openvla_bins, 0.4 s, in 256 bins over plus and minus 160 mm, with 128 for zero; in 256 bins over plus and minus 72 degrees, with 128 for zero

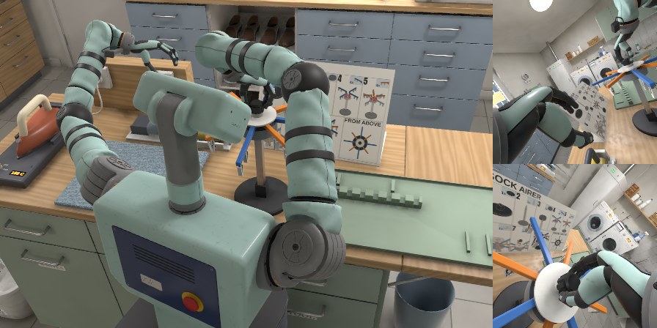R 26 -152 1229, 4 76 64, 97 -18 14, 32, tips 13 17 104, 20 61 105, 6 62 105. L -237 -282 1410, 54 77 34, -83 54 12, 48, tips 13 -9 104, 18 -70 105, 3 -70 105. Base. Camera 1879, -7 -77 -64

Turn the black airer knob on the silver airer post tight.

128 128 128 127 121 122 104 127 121 129 129 134 129 128 132 129 128 128 128 128 128 128 151 128 128 128 128 128 128 128 128 128 128 128 128
